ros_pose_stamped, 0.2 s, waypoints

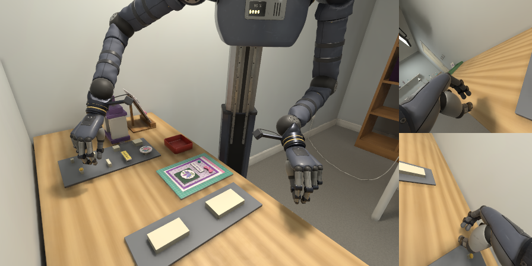R 311 -516 94, 7 1 -100, 98 -20 7, 18, tips 15 31 124, 23 64 125, 6 64 125, -10 40 66, -21 39 59. L 444 71 74, 48 1 -88, -88 4 -48, 13, tips 15 -33 125, 24 -60 126, 6 -60 125, -10 -41 66, -21 -39 60. Base. Camera 883 -200 477, -89 1 -45, 0 100 2
right_pose: {position: {x: 0.3108, y: -0.5164, z: 0.0943}, orientation: {x: 0.775, y: 0.631, z: 0.029, w: 0.020}}
right_gripper: {position: 0.0180}
right_thumb: {thumb_x: 0.0151, thumb_y: 0.0313, thumb_z: 0.1238}
right_index: {index_x: 0.0234, index_y: 0.0642, index_z: 0.1248}
right_middle: {middle_x: 0.0060, middle_y: 0.0644, middle_z: 0.1249}
right_ring: {ring_x: -0.0100, ring_y: 0.0401, ring_z: 0.0656}
right_little: {little_x: -0.0213, little_y: 0.0392, little_z: 0.0593}
left_pose: {position: {x: 0.4440, y: 0.0714, z: 0.0738}, orientation: {x: -0.673, y: 0.697, z: -0.167, w: 0.181}}
left_gripper: {position: 0.0127}
left_thumb: {thumb_x: 0.0148, thumb_y: -0.0327, thumb_z: 0.1248}
left_index: {index_x: 0.0239, index_y: -0.0603, index_z: 0.1256}
left_middle: {middle_x: 0.0060, middle_y: -0.0604, middle_z: 0.1253}
left_ring: {ring_x: -0.0100, ring_y: -0.0406, ring_z: 0.0665}
left_little: {little_x: -0.0214, little_y: -0.0395, little_z: 0.0597}
base: {forward: 0.0000, left: 0.0000, turn_left: 0.000}

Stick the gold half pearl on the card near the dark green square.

right_pose: {position: {x: 0.2942, y: -0.5597, z: 0.0863}, orientation: {x: 0.826, y: 0.563, z: 0.019, w: 0.022}}
right_gripper: {position: 0.0211}
right_thumb: {thumb_x: 0.0146, thumb_y: 0.0287, thumb_z: 0.1245}
right_index: {index_x: 0.0236, index_y: 0.0646, index_z: 0.1246}
right_middle: {middle_x: 0.0060, middle_y: 0.0645, middle_z: 0.1249}
right_ring: {ring_x: -0.0100, ring_y: 0.0401, ring_z: 0.0657}
right_little: {little_x: -0.0214, little_y: 0.0394, little_z: 0.0596}
left_pose: {position: {x: 0.4438, y: 0.0715, z: 0.0739}, orientation: {x: -0.673, y: 0.697, z: -0.167, w: 0.181}}
left_gripper: {position: 0.0129}
left_thumb: {thumb_x: 0.0147, thumb_y: -0.0320, thumb_z: 0.1247}
left_middle: {middle_x: 0.0060, middle_y: -0.0606, middle_z: 0.1253}
left_little: {little_x: -0.0212, little_y: -0.0395, little_z: 0.0598}
